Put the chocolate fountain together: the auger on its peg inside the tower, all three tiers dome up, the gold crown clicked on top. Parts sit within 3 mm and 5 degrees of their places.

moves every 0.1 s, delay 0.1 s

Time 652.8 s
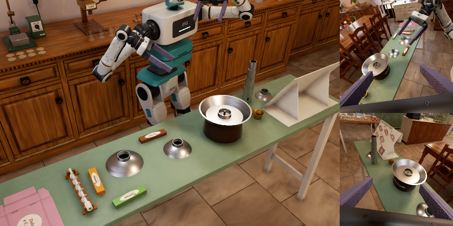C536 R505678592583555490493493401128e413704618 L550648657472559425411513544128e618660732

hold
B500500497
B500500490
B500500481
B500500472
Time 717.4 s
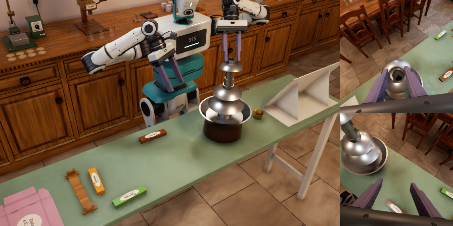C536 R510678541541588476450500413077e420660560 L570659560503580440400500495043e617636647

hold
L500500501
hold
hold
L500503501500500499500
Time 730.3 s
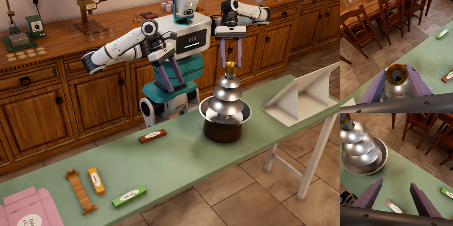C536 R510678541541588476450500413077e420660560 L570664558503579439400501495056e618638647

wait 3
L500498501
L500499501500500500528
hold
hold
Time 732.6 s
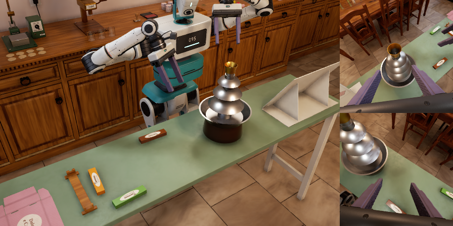C536 R510678541541588476450500413077e420660560 L568649588503579439400501495084e623630662

hold
hold
hold
hold
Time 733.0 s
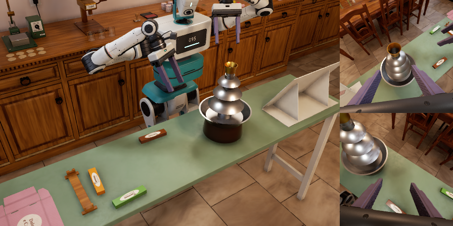C536 R510678541541588476450500413077e420660560 L568649588503579439400501495084e623629663

hold
hold
hold
hold
hold
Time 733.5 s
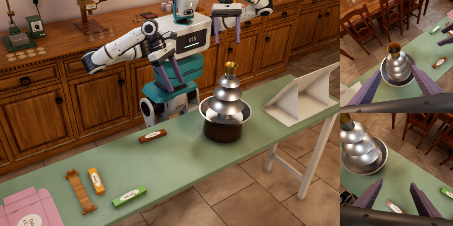C536 R510678541541588476450500413077e420660560 L568649588503580439400501495084e623629663

done
